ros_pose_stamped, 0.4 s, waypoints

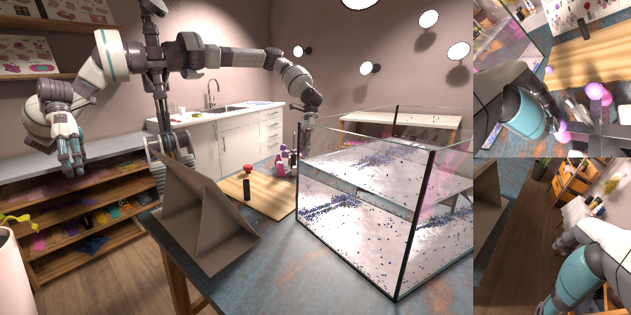R 446 -363 252, 0 0 -100, 100 0 0, 119, tips 21 -14 152, 30 130 154, 6 130 155. L 530 535 136, 1 0 -100, -68 73 0, 1, tips 22 -49 152, 30 -70 154, 6 -70 153. Camera 1261 -199 470, -84 42 -34, 47 88 -7
right_pose: {position: {x: 0.4460, y: -0.3633, z: 0.2521}, orientation: {x: 0.707, y: 0.707, z: 0.000, w: 0.000}}
right_gripper: {position: 0.1190}
right_thumb: {thumb_x: 0.0213, thumb_y: -0.0136, thumb_z: 0.1519}
right_index: {index_x: 0.0299, index_y: 0.1296, index_z: 0.1536}
right_middle: {middle_x: 0.0057, middle_y: 0.1303, middle_z: 0.1545}
left_pose: {position: {x: 0.5304, y: 0.5348, z: 0.1359}, orientation: {x: -0.364, y: 0.931, z: 0.000, w: 0.004}}
left_gripper: {position: 0.0012}
left_thumb: {thumb_x: 0.0215, thumb_y: -0.0485, thumb_z: 0.1516}
left_index: {index_x: 0.0297, index_y: -0.0704, index_z: 0.1543}
left_middle: {middle_x: 0.0057, middle_y: -0.0699, middle_z: 0.1526}

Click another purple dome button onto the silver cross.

right_pose: {position: {x: 0.4471, y: -0.3628, z: 0.2517}, orientation: {x: 0.707, y: 0.707, z: 0.000, w: 0.000}}
right_thumb: {thumb_x: 0.0212, thumb_y: -0.0135, thumb_z: 0.1519}
right_index: {index_x: 0.0300, index_y: 0.1295, index_z: 0.1536}
right_middle: {middle_x: 0.0057, middle_y: 0.1302, middle_z: 0.1545}
left_pose: {position: {x: 0.5283, y: 0.5348, z: 0.1139}, orientation: {x: -0.363, y: 0.932, z: 0.000, w: 0.000}}
left_gripper: {position: 0.0130}
left_thumb: {thumb_x: 0.0215, thumb_y: -0.0406, thumb_z: 0.1536}
left_index: {index_x: 0.0299, index_y: -0.0726, index_z: 0.1550}
left_middle: {middle_x: 0.0058, middle_y: -0.0733, middle_z: 0.1557}
